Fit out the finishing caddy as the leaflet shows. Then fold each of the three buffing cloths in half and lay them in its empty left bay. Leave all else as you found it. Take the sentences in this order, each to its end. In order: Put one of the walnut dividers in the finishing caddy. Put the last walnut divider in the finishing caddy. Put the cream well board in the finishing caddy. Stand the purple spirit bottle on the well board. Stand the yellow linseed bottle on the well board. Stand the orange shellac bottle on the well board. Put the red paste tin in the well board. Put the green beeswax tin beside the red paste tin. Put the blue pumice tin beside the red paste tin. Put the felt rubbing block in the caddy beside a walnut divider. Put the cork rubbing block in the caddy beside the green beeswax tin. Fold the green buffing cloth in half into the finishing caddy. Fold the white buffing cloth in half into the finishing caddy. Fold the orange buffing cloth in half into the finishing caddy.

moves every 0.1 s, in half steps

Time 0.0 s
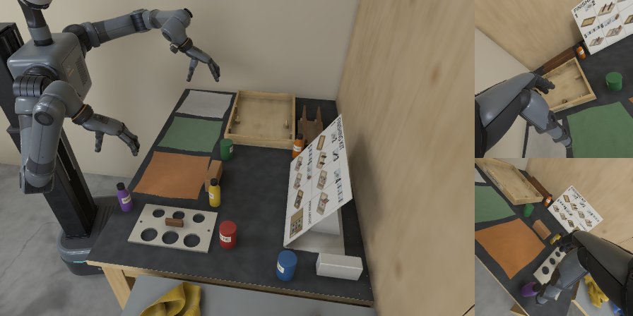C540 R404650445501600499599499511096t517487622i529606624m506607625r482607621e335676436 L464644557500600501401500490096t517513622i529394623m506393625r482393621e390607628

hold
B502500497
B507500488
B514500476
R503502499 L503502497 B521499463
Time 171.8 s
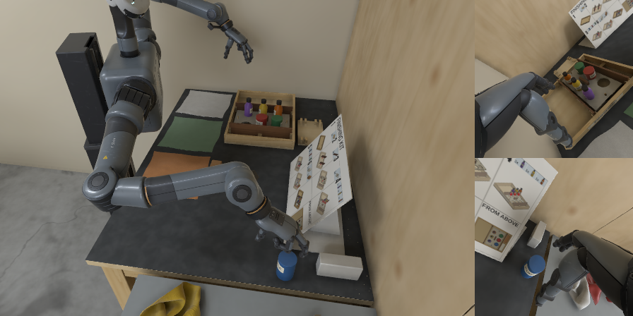C540 R529672372503600498594497467096t517487622i529606623m506607625r487540567e415641390 L500644610499600500407499537096t517513622i529395624m506393624r487460567e392574624

R496502505503498503500
hold
hold
R500500500
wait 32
R504506502t500502501i500499501m500498500
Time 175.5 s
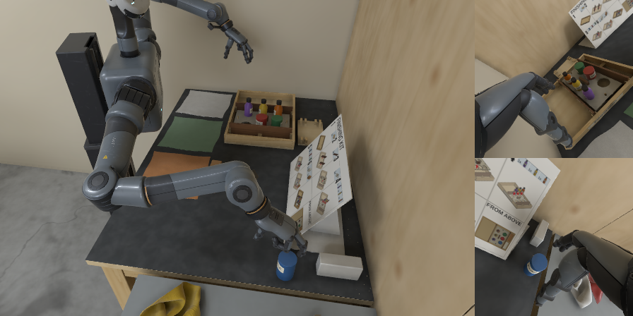C540 R528672373500600500595500468096t517487622i529606623m506607625r487540567e416641390 L500644610499600500407499537096t517513622i529395624m506393624r487460567e392574624

R511512500t500507502i499493501m500493500
R520518500t500511502i499489501m500488500
R524524500t500508501i499493501m500489500
R526528501t500505500i500495500m500495500
R522532501t500503500i500497500m500497500
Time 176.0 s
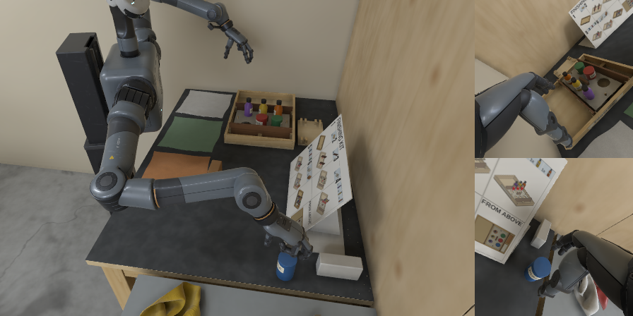C540 R533678373500600500595500468080t517498624i528595625m506595625r487540567e420641390 L500644610499600500407499537096t517513622i529395624m506393624r487460567e392574624

R517532501i500499500
R513534501t500511501i500495501m500493500r500500498
R508536501t500501500i500499500m500499500r500500499
R502536501t500507500i500495500m500496500r500500498
R500532500t500496499i500502499m500503500r500500501
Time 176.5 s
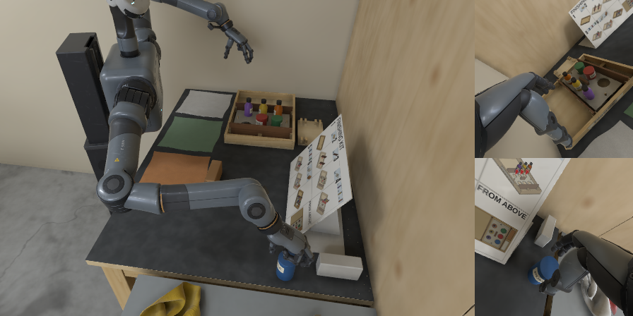C540 R536688373500600500595500468069t517505624i528590625m506590625r487540565e422644391 L500644610499600500407499537096t517513622i529395624m506393624r487460567e392574624

R498526499
R500520500
R500512500i500501500
R500506500
hold
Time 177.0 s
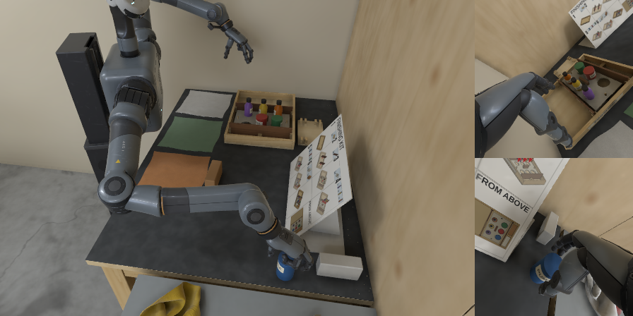C540 R536692373500600500595500468076t517501623i528593625m506593625r487540567e422646391 L500644610499600500407499537096t517513622i529395624m506393624r487460567e392574624

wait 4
Rt500503500i500497500m500497500
Rt500509500i499491500m500492500
Rt500513500i499488500m500488500
Rt500512500i499488500m500488500
Rt500511500i499488500m500488500
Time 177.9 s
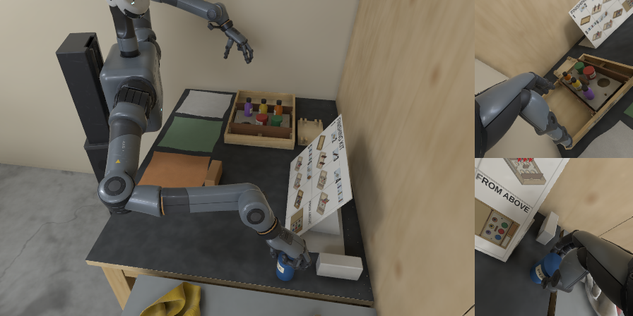C540 R536692373500600500595500468050t517514624i527580625m506580625r487540567e422646391 L500644610499600500407499537096t517513622i529395624m506393624r487460567e392574624

Rt500501500i500499500m500499500
Rt500508499i500497500m500497499r500500498
Rt501517497i500493499m500494498r500500497
Rt501521496i499490498m500491497
Rm500491498r500500497
Rt502521496i499487498m500488497r500500497
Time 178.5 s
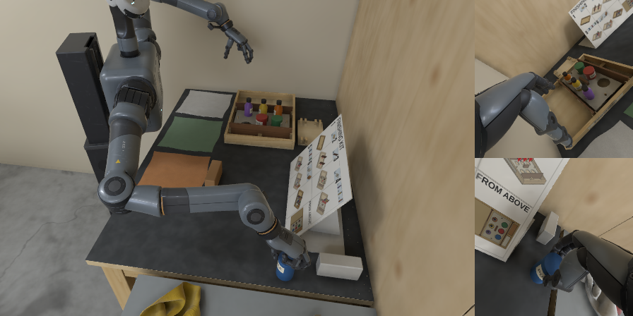C540 R536692373500600500595500468044t516517623i526578624m506578624r487540564e422646391 L500644610499600500407499537096t517513622i529395624m506393624r487460567e392574624

Rr500500497
Rr500500497
Rm500489498r500500497
hold
Rt503522496r500501498
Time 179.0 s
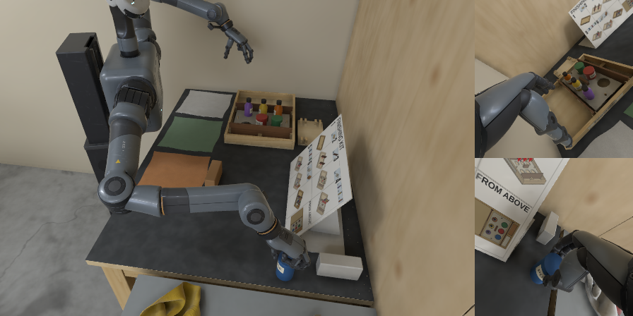C540 R536692373500600500595500468044t516517623i526577624m506577624r487540559e422646391 L500644610499600500407499537096t517513622i529395624m506393624r487460567e392574624

hold
hold
Rr500501499
hold
Re505532513
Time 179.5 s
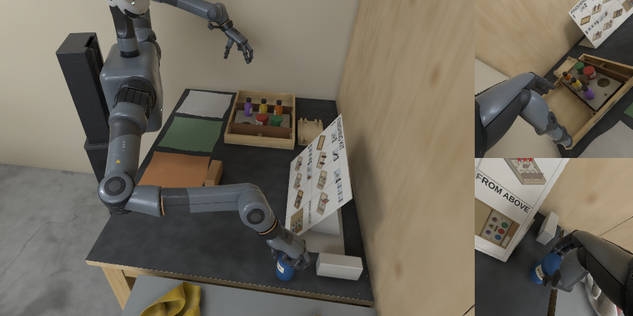C540 R536692373500600500595500468044t517517623i526577624m506577624r487542557e422646391 L500644610499600500407499537096t517513622i529395624m506393624r487460567e392574624

Re510560526
Re514566532
Re518560534
R501500503e523556537
R499496502502500501500e521542531
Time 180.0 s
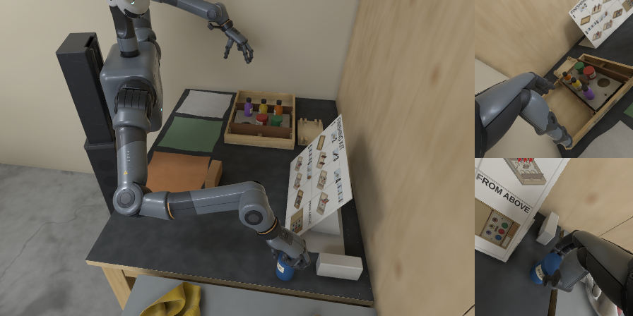C540 R536692373501600500595500468044t517517623i526577624m506577624r487542557e426662400 L500644610499600500407499537096t517513622i529395624m506393624r487460567e392574624

R499488502e513518515
R500476500
R501462498
R500448500
R499436502
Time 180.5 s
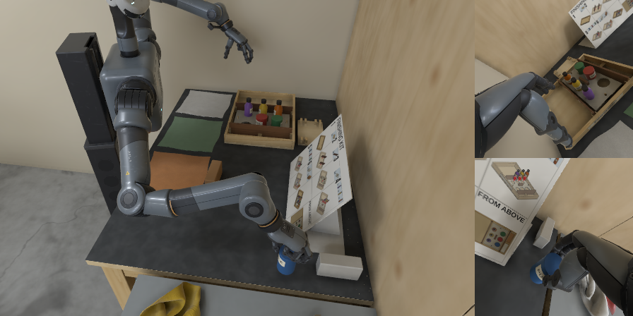C540 R536683373500600501595500468044t517517623i526577624m506577624r487542557e429663401 L500644610499600500407499537096t517513622i529395624m506393624r487460567e392574624

R498430505500498500500
R495426515500494500500
R493434532500490500500
R486450551500484500500
R478468569500478500500
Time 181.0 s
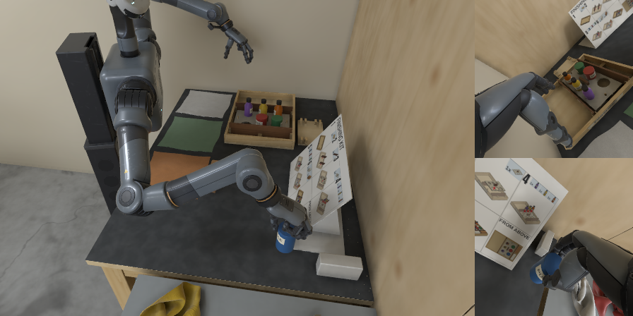C540 R534667380501600501597500475044t517517623i526577624m506577624r487542557e430659398 L500644610499600500407499537096t517513622i529395624m506393624r487460567e392574624

R473484586500472500500
R471494596502468501500
R471498601502466501500
R471498601502466501500
R471498601502468501500
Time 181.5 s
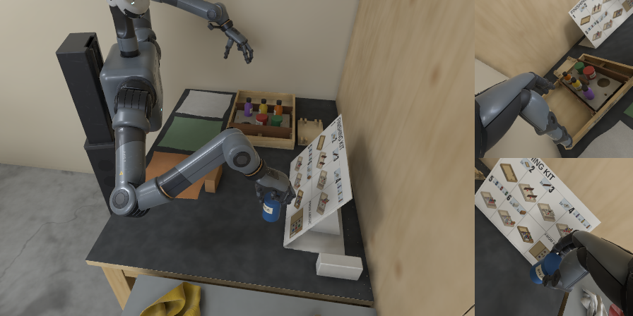C540 R525665408500600500600500507044t517517623i526577624m506577624r487542557e424663400 L500644610499600500407499537096t517513622i529395624m506393624r487460567e392574624

R473500600502468501500
R475500601502468501500
R475498601502468501500
R476498603503468499500
R479498602501468498500
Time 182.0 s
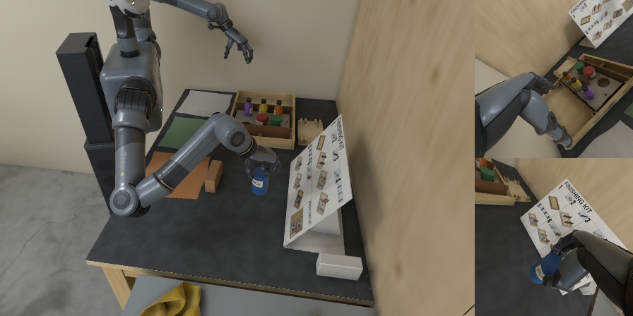C540 R518665432500600501594499534044t517517623i526577624m506577624r487542557e423665402 L500644610499600500407499537096t517513622i529395624m506393624r487460567e392574624

R483498602500468500500
R486498601502470501500
R487498604502470501500
R488498602502470501500
R490498603502470501500e553504513
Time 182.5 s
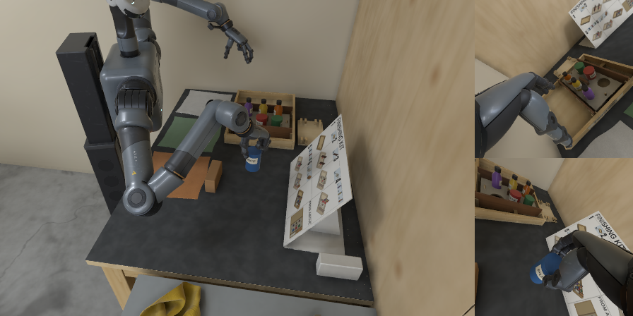C540 R514665463500600500579500562044t517517623i526577624m506577624r487542557e432664402 L500644610499600500407499537096t517513622i529395624m506393624r487460567e392574624

R492498602503470499500e566540549
R496498603501470498500e570540555
R497498606501470498500e571514542
R496498603500470500500
R494498602502472501500
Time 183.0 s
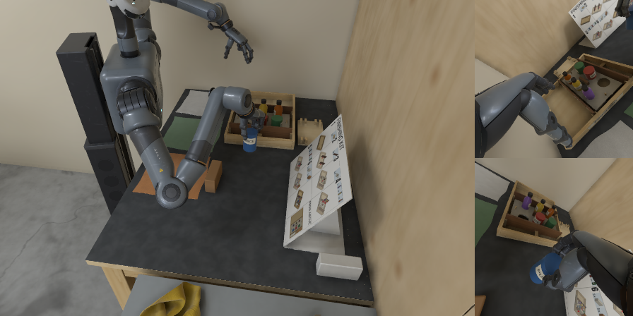C540 R512665491500600500558500581044t517517623i526577624m506577624r487542557e451668413 L500644610499600500407499537096t517513622i529395624m506393624r487460567e392574624

R496496603503474499500
R498498604503476499500
R500498605502476501500
R500498605502478501500
R500498605503482499500e554496572
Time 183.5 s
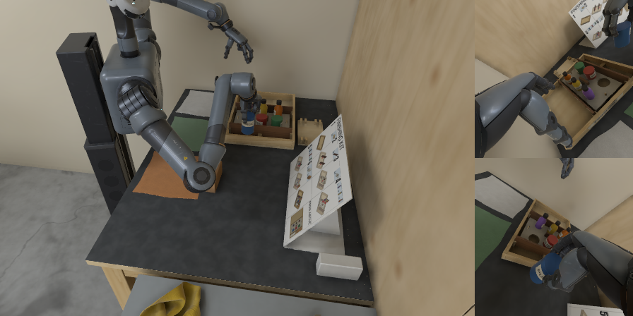C540 R511664520500600500539500592044t517517623i526577624m506577624r487542557e469666427 L500644610499600500407499537096t517513622i529395624m506393624r487460567e392574624

R498498604501484498500
R500498603501486498500
R502500599502488501500
R502500595502490501500
R501500588503492499500
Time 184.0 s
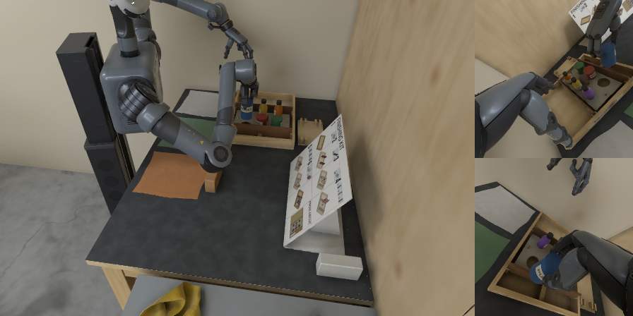C540 R511664544500600500528500596044t517517623i526577624m506577624r487542557e482662448 L500644610499600500407499537096t517513622i529395624m506393624r487460567e392574624

R502504575503494499500
R500512559503494499500
R501526538
R502536521
R500540509502500501500
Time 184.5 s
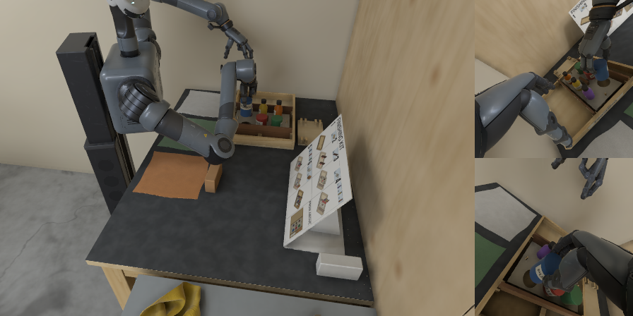C540 R511670559501600501523499597044t517517623i526577624m506577624r487542557e483661457 L500644610499600500407499537096t517513622i529395624m506393624r487460567e392574624

R500538500
R501534498
R500526500
R500518500
R500510500
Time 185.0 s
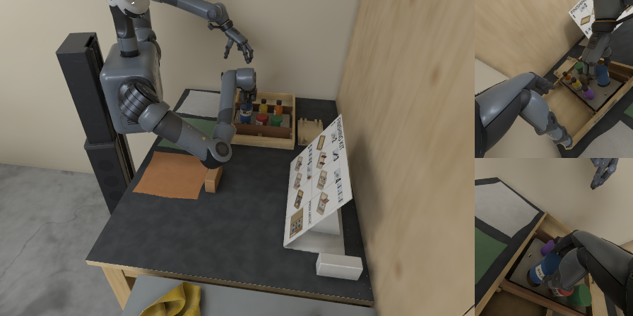C540 R511678559500600501523499597044t517517623i526577624m506577624r487542557e481665456 L500644610499600500407499537096t517513622i529395624m506393624r487460567e392574624

hold
R500500500
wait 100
R499502497
R499506497
R501510498501500498500
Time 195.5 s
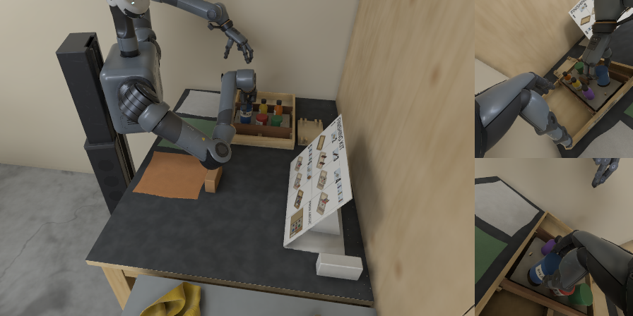C540 R511680559500600501523499597044t517517623i526577624m506577624r487542557e480665455 L500644610499600500407499537096t517513622i529395624m506393624r487460567e392574624

R501510498
R500510496
R500508496
R501508498
R500510500
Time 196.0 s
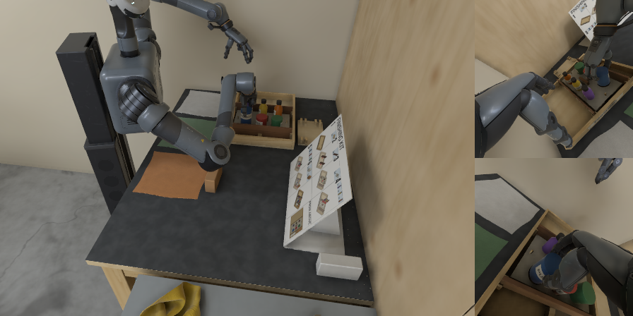C540 R511682558501600501523498597044t517517623i526577624m506577624r487542557e479666454 L500644610499600500407499537096t517513622i529395624m506393624r487460567e392574624

R500510500
R500510500
R498510499
R498510499
R501508498
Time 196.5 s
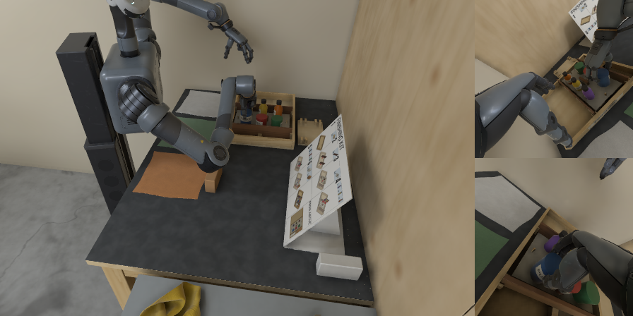C540 R511686558501600501523498597044t517517623i526577624m506577624r487542557e478667454 L500644610499600500407499537096t517513622i529395624m506393624r487460567e392574624

R501508498
R500510500
R500510500
R500508500
R498508499
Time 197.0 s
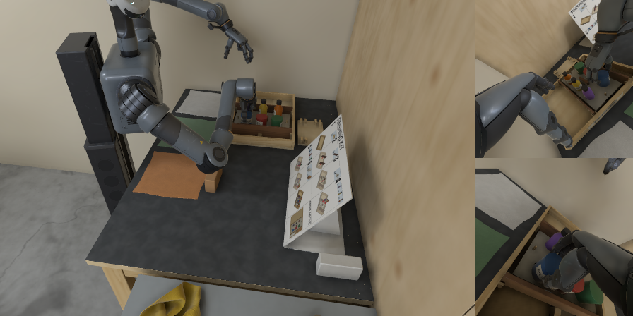C540 R511688558501600501523498597044t517517623i526577624m506577624r487542557e478668453 L500644610499600500407499537096t517513622i529395624m506393624r487460567e392574624

R498510499
R500510500
R500508500
R500506500
R500498500
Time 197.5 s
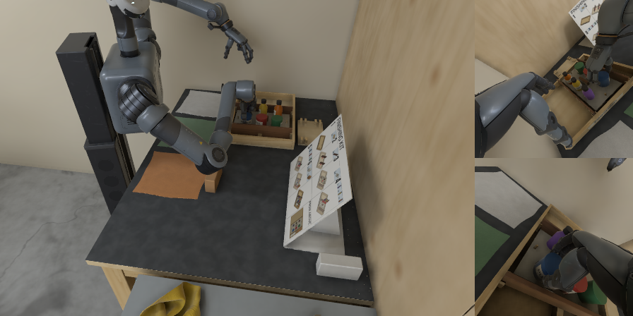C540 R511690558501600502523498597044t517517623i526577624m506577624r487542557e477669453 L500644610499600500407499537096t517513622i529395624m506393624r487460567e392574624

hold
hold
hold
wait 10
Rt501522496i500489499r500501499
hold
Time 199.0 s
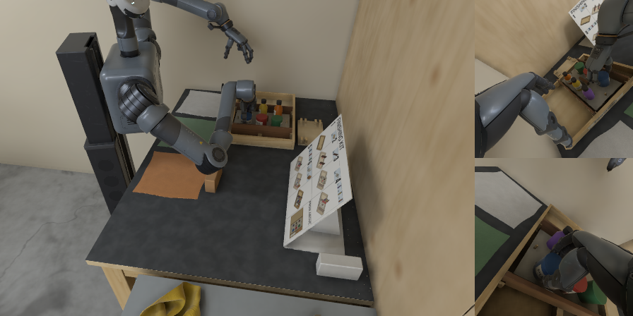C540 R511690558501600501523498597044t517517623i526577625m506577624r487542557e477669453 L500644610499600500407499537096t517513622i529395624m506393624r487460567e392574624

hold
hold
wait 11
Rt503522496i500488498
hold
hold
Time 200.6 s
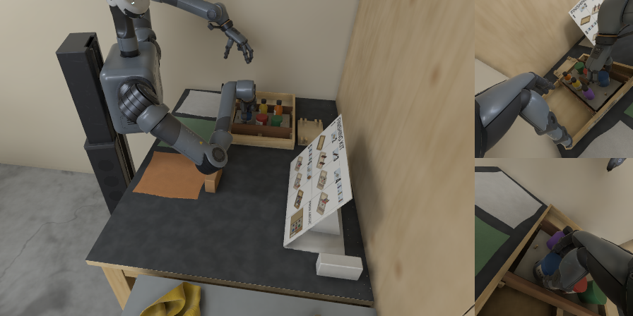C540 R511690558501600501523498597044t517517623i526577625m506577625r486543556e477669453 L500644610499600500407499537096t517513622i529395624m506393624r487460567e392574624

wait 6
R498500499t501511498i500494499m500495499
Rt499500500i500499500m500499500
Rt500499500i500501500m500501500
Rt500499500i500502500m500502500
Rt501499500i500502500m500502500
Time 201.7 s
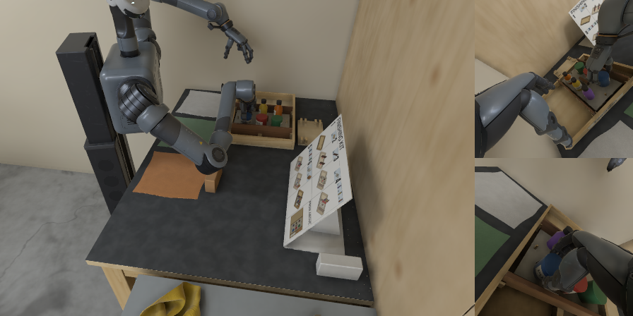C540 R511690558501600501523498597049t516514623i526579625m506579625r486543556e477669453 L500644610499600500407499537096t517513622i529395624m506393624r487460567e392574624

Rt500498500i500503500m500503500
Rt500492500i501507500m500507500r500499504
Rt500493500m500506500r500497506
Rt500496500r500498507
Ri500501500r500499506
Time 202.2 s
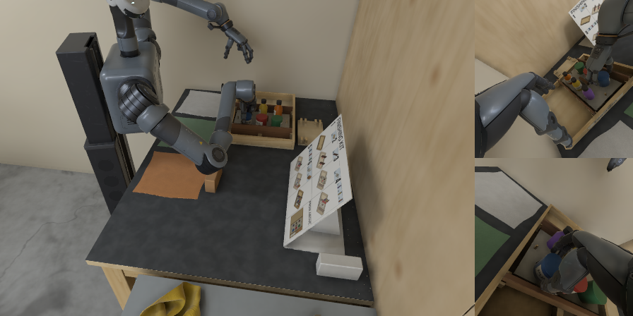C540 R511690558501600501523498597061t516508624i527586625m506586625r487540563e477669453 L500644610499600500407499537096t517513622i529395624m506393624r487460567e392574624

Rr500500504
Rr500500503
Rt501499500
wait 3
Rt500498500
hold
hold
R500490500
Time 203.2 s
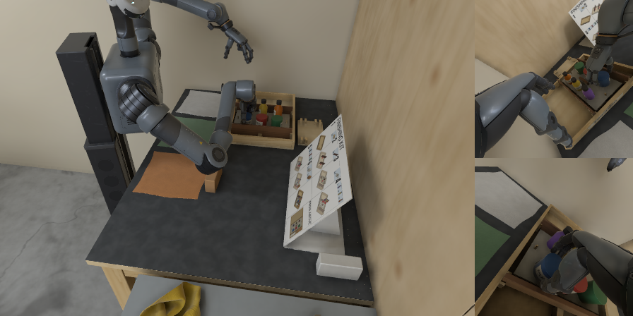C540 R511690558501600501523498597062t517508624i527586625m506586625r487540566e477669453 L500644610499600500407499537096t517513622i529395624m506393624r487460567e392574624

R501476498
R501458498
R501444498t500501500
R502432496
R504430486500502500500t500498500i500503500m500503500
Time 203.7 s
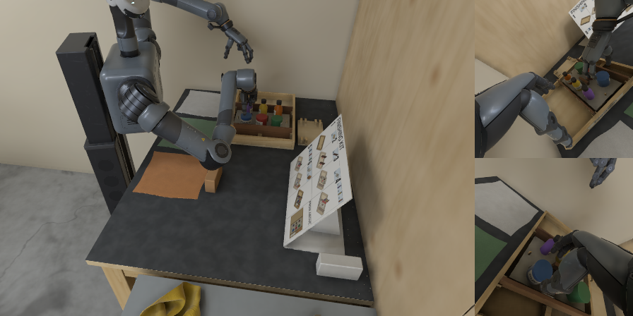C540 R511676557501600502524498597063t517507624i527586625m506586625r487540566e481665454 L500644610499600500407499537096t517513622i529395624m506393624r487460567e392574624

R509438469500508500500t500492500i501509500m500509500
R515454452500512500500t500486500i501513500m500514500
R521470433500516500500t500485499i501513500m500517500
R527486420499520502500t500488498i501509499
R527494414499522502500i501506498m500507499
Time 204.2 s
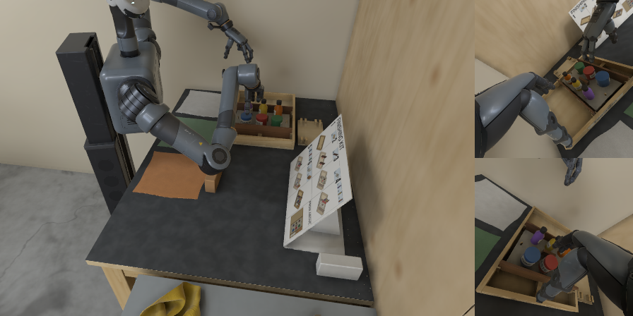C540 R517667541501600502537498593096t517490623i529603624m506605625r487540566e480663446 L500644610499600500407499537096t517513622i529395624m506393624r487460567e392574624

R528494412499522502500i500504499
R528494412498522499500m500501500
R528494412498522499500t500499500
R528494412499522502500
R528494412499522502500
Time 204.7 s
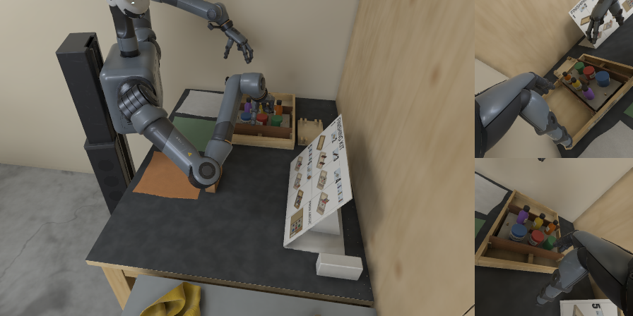C540 R525665517501600501556498583096t517487622i529606623m506607625r487540566e473664430 L500644610499600500407499537096t517513622i529395624m506393624r487460567e392574624

R526494411497522501500
R524496412497522501500
R522496411500522500500
R519498412500520500500e463502464
R515498411497520501500e463502466
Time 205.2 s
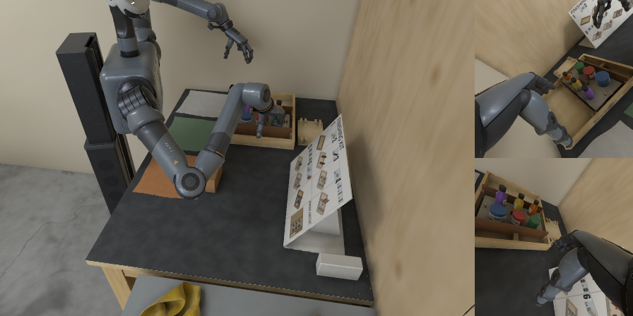C540 R531664492501600501571499570096t517487622i529606623m506607625r487540566e464663418 L500644610499600500407499537096t517513622i529395624m506393624r487460567e392574624

R513500412497520501500
R508502412500520500500
R505502408500520500500
R503502409497520501500
R500504410497518501500
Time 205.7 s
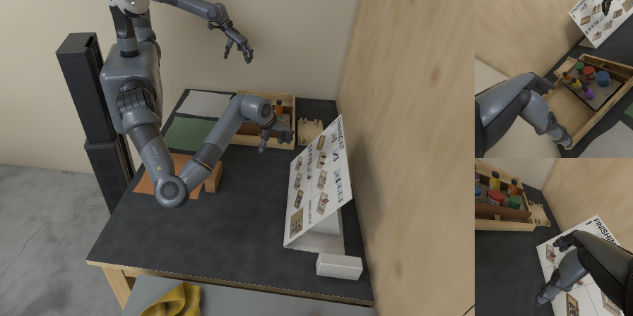C540 R533665470500600501582499557096t517487622i529606623m506607625r487540566e452663409 L500644610499600500407499537096t517513622i529395624m506393624r487460567e392574624

R497506409500518500500
R492506409500518500500
R490508408498518499500
R490508408497518501500
R490508408499518502500e459508493
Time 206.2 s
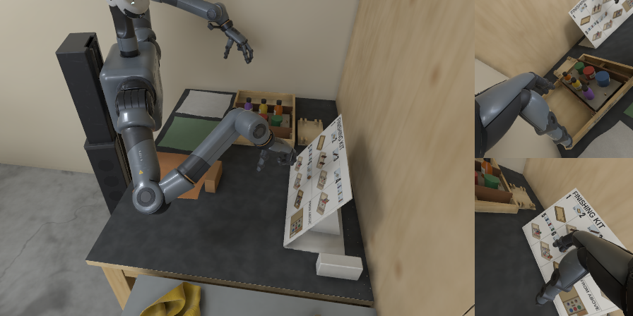C540 R531667445500600501591499542096t517487622i529606623m506607625r487540566e438664403 L500644610499600500407499537096t517513622i529395624m506393624r487460567e392574624

R490508408500518500500
R489508410500518500500
R490508408497518501500
R490508408497518501500
R489508410500518500500
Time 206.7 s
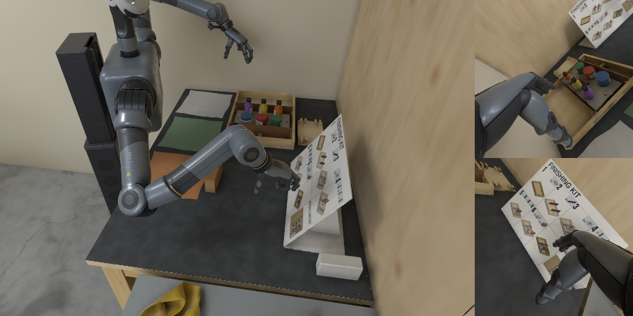C540 R529669417500600501597500524096t517487622i529606623m506607625r487540566e429665402 L500644610499600500407499537096t517513622i529395624m506393624r487460567e392574624

R489508410500518500500
R489508410497518501500
R490508408497518501500
R493508412500518500500
R501508418500518500500
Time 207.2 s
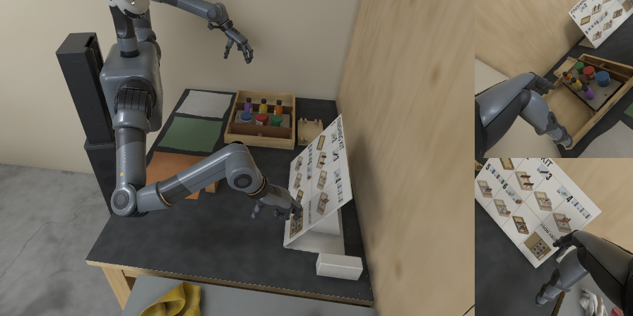C540 R527671393500600501600500508096t517487622i529606623m506607625r487540566e424664401 L500644610499600500407499537096t517513622i529395624m506393624r487460567e392574624

R511510426498516499500
R522510435498514499500
R533510445498512499500
R544512454498510499500
R556514463500510500500
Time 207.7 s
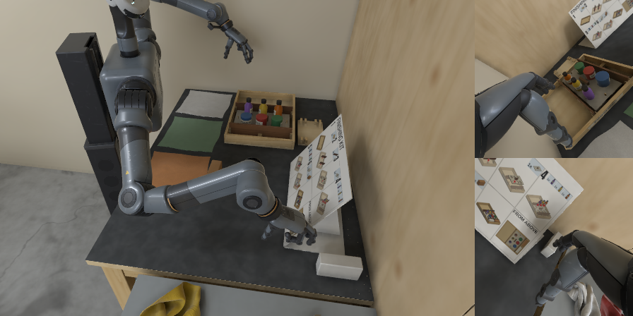C540 R535674377500600501600500496096t517487622i529606623m506607625r487540566e431661400 L500644610499600500407499537096t517513622i529395624m506393624r487460567e392574624

R569514473500508500500
R579514485498506499500
R580514492498506499500
R577512495498506499500
R570512496
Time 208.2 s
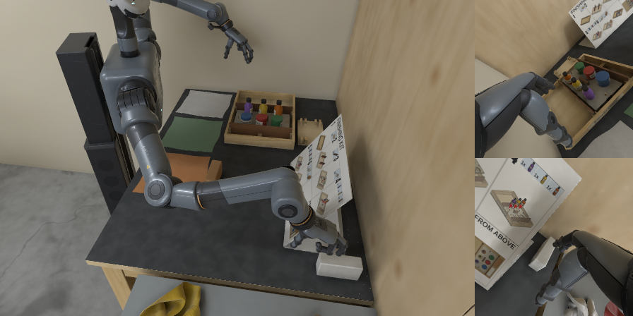C540 R554678374499600501600501490096t517487622i529606623m506607625r487540566e449655402 L500644610499600500407499537096t517513622i529395624m506393624r487460567e392574624

R561510496498502499500
R551508498499502497500
R541506501499502497500
R529504500
R520502500
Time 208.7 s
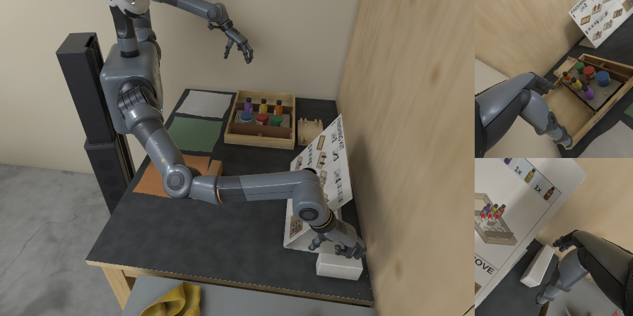C540 R567680373500600500599500489096t517487622i529606623m506607625r487540566e461650406 L500644610499600500407499537096t517513622i529395624m506393624r487460567e392574624

R509502500500502500500
R502500501
hold
hold
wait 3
Rt500498499i500503498m500501499r500500501
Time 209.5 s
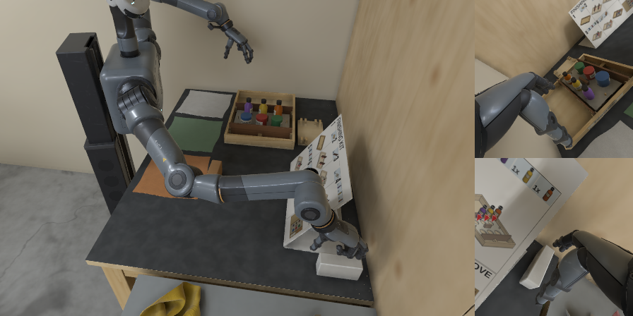C540 R568680373500600500599500488096t517487622i529606623m506607625r487540566e463650407 L500644610499600500407499537096t517513622i529395624m506393624r487460567e392574624

Rt500491496i501511494m500507496r500501511
Rt500484491i502518489m500513492r499518537
Rt500481488i502517488m500520486r495561545
Rt500484488i502514488m500514489r493579528
Rm500510492r494572500
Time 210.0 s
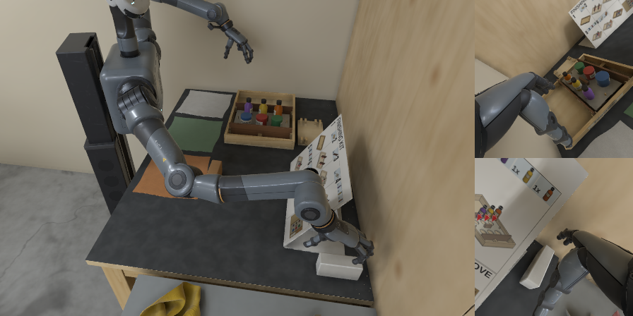C540 R568680373500600500599500488096t517465609i531627609m506626611r482605615e463650407 L500644610499600500407499537096t517513622i529395624m506393624r487460567e392574624

Rm500506495
Rr498515492
hold
Rr500502499
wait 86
R502500501t500501500i500500501m500499501r500499501
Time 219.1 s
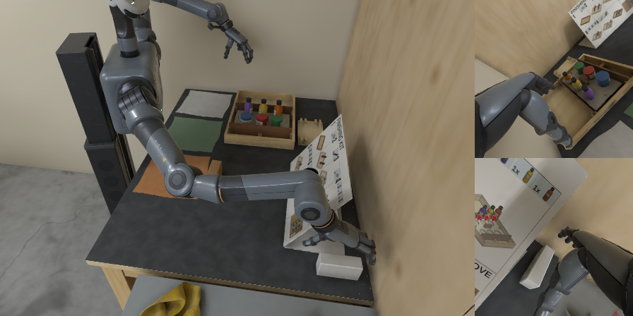C540 R568680373500600500599500488096t517463606i532630606m506631607r479631604e463650407 L500644610499600500407499537096t517513622i529395624m506393624r487460567e392574624

R504504500t500505503i499495505m500495505r501495505
R509512500
R515520500t500504504i499494504m500495504r501495504
R520522500t500504503m500498501
R521524498t500501501m500498501
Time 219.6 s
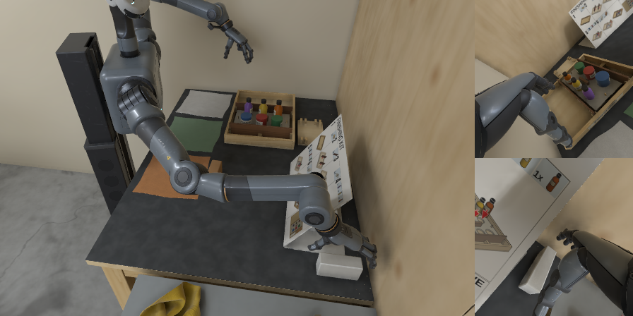C540 R572684373500600501599500488096t517469611i531623611m506626612r480625609e466649409 L500644610499600500407499537096t517513622i529395624m506393624r487460567e392574624

R518526499
R515528500t500499500
R511530500
R507530499
R503530499500502500500
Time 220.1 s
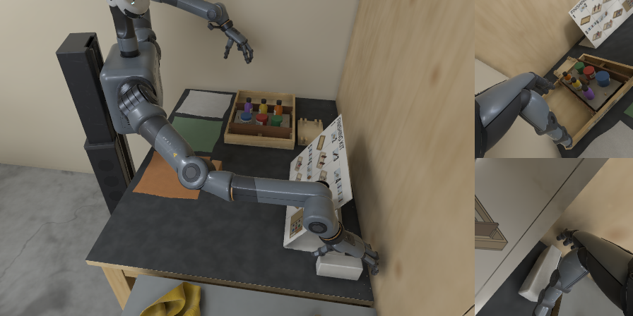C540 R575692373500600501599500488096t517469611i531623612m506625613r480625609e471648413 L500644610499600500407499537096t517513622i529395624m506393624r487460567e392574624

R500528500
R500524500
R498518499
R500512500
hold
